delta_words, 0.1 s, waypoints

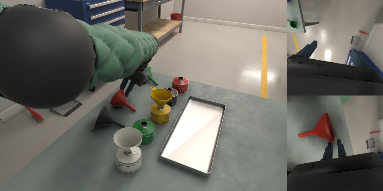R -73 434 671, -41 91 -5, -80 -33 50, 15. L -368 1 1024, 0 100 0, -83 0 56, 110. Camera 460, 1 55 83, 100 -1 0

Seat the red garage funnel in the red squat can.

R left 1 down 4 tipaway 1 L right 0 tipaway 0
